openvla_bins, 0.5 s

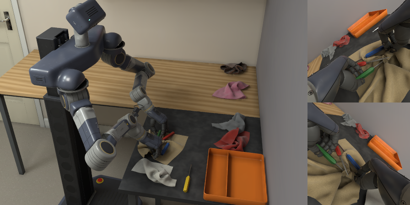R 4 243 1692, 5 79 61, 100 -2 -4, 0, tips 20 45 123, 22 59 128, 7 45 123, -12 47 121, -28 49 109. L 28 164 1813, 3 90 44, -95 -12 30, 11, tips 18 -32 125, 24 -59 126, 4 -58 125, -13 -56 122, -27 -55 109. Base. Camera 1129, -1 -84 -54

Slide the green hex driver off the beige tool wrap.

128 128 128 128 128 128 0 128 128 128 128 128 128 128 128 128 128 128 128 128 128 128 135 112 142 128 128 127 1 128 128 128 128 128 128 128 128 128 128 128 128 128 128 128 128 128 128
